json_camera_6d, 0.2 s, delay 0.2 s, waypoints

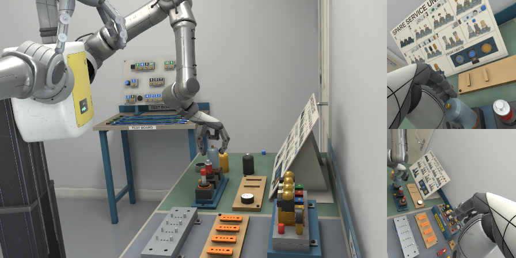R -214 -175 839, 8 97 24, 93 -16 33, 104, tips 9 -10 133, 25 112 135, 7 113 135, -11 113 131. L 67 75 1402, 8 97 24, -98 12 -14, 44, tips 14 -20 134, 25 -80 135, 7 -81 136, -11 -44 67. Base. Camera 535, -8 -97 -24
{"right": {"position": [-0.214, -0.175, 0.839], "rotation": [-0.359, -0.195, 0.913, 0.930, -0.157, 0.332], "gripper": 0.104, "thumb": [0.009, -0.010, 0.133], "index": [0.025, 0.112, 0.135], "middle": [0.007, 0.113, 0.135], "ring": [-0.011, 0.113, 0.131]}, "left": {"position": [0.067, 0.075, 1.402], "rotation": [0.160, 0.228, -0.960, -0.984, 0.120, -0.135], "gripper": 0.044, "thumb": [0.014, -0.020, 0.134], "index": [0.025, -0.080, 0.135], "middle": [0.007, -0.081, 0.136], "ring": [-0.011, -0.044, 0.067]}, "base": [0.000, 0.000, 0.000]}

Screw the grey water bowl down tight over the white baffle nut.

{"right": {"position": [-0.214, -0.174, 0.839], "rotation": [-0.359, -0.195, 0.913, 0.930, -0.157, 0.332], "gripper": 0.104, "thumb": [0.009, -0.010, 0.133], "index": [0.025, 0.112, 0.135], "middle": [0.007, 0.113, 0.135], "ring": [-0.011, 0.113, 0.131]}, "left": {"position": [0.067, 0.074, 1.400], "rotation": [0.592, 0.145, -0.793, -0.802, 0.204, -0.561], "gripper": 0.044, "thumb": [0.014, -0.020, 0.134], "index": [0.025, -0.080, 0.135], "middle": [0.007, -0.080, 0.136], "ring": [-0.011, -0.044, 0.070]}, "base": [0.000, 0.000, 0.001]}
